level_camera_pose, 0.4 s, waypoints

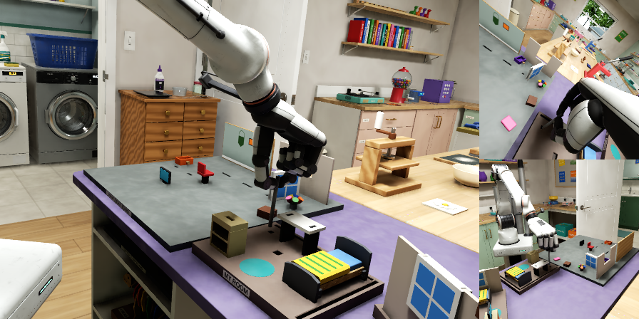R 102 262 769, 3 100 3, 79 -4 62, 0, tips 24 53 154, 26 77 157, 9 64 89, -14 60 80, -31 60 72. Base. Camera 378, 2 26 96, 100 -10 0
R525566442503600503579496562000t500500500i500500500m500500500r500500500l500500500 B500500500

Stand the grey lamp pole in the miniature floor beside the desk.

Rt501504498i501496498l501499501
